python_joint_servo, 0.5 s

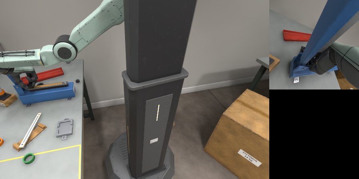R joints -79 49 42 -34 -107 112, 313 601 919, 0 0 -100, 79 -61 0, 21, tips 20 34 149, 31 75 150, 8 73 150, -13 49 80. Torso joints 704. Base. Camera -605 271 1508, 72 -27 -65, -35 -94 0
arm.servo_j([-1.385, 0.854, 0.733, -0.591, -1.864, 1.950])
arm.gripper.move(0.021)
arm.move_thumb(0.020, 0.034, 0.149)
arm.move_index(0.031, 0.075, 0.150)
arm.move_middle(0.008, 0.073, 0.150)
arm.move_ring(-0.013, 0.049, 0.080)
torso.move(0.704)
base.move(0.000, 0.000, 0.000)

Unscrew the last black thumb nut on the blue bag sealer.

arm.servo_j([-1.396, 0.684, 1.061, -0.659, -1.785, 1.557])
arm.gripper.move(0.002)
arm.move_thumb(0.021, 0.056, 0.143)
arm.move_index(0.029, 0.065, 0.147)
arm.move_middle(0.007, 0.064, 0.146)
arm.move_ring(-0.013, 0.049, 0.074)
